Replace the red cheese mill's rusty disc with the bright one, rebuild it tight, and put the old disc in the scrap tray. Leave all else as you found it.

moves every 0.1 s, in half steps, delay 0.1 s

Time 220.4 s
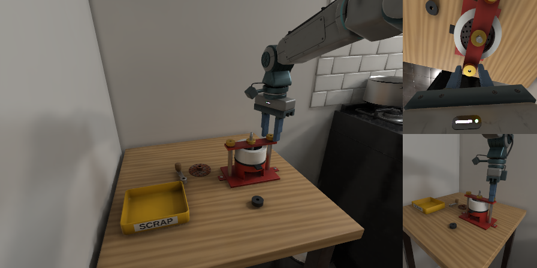C523 R551568397500600500447500585035e568488313

R500500500500500500482
hold
hold
hold
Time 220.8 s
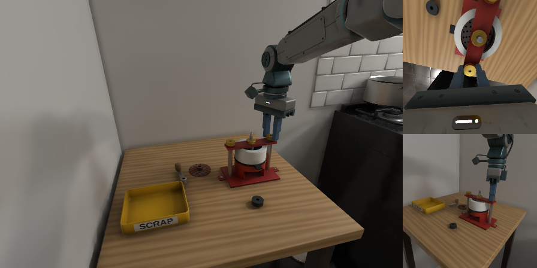C523 R551568397500600499447500585025e568488313

R499500501500508500500
R500500500501548499500
R500500500501590499500e483490498
R500500500501616499500
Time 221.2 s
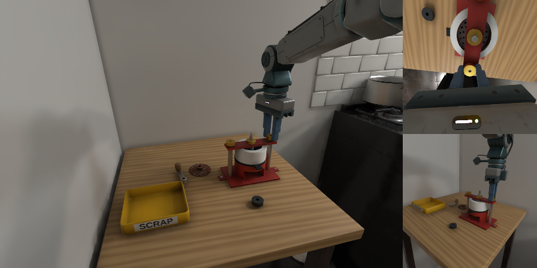C523 R551569397500600500476500597025e567487313

R500500500501620499500
R500500500501622499500
R501500499501622499500
R501500499501622499500
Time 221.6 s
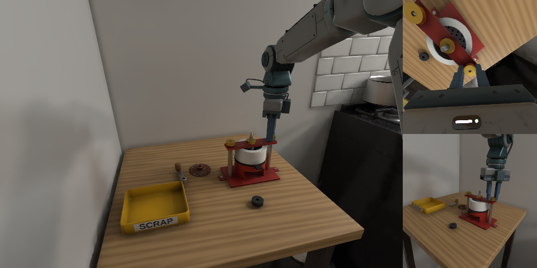C523 R551569397500600500557500582025e560485313

R501500499501622499500
R501500499501622499500
R500500497501620499500
R500500497500620497500
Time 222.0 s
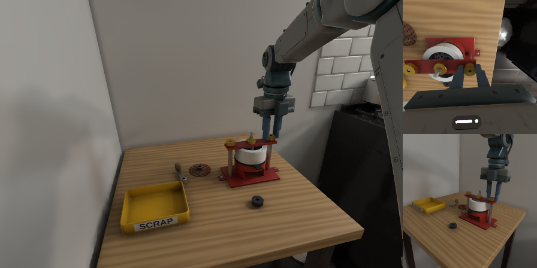C523 R551569397499600500600501500025e554483313

R500500497499622499500
R500500497499622499500e477498501
R500500497499622499500
R500500497499622499500
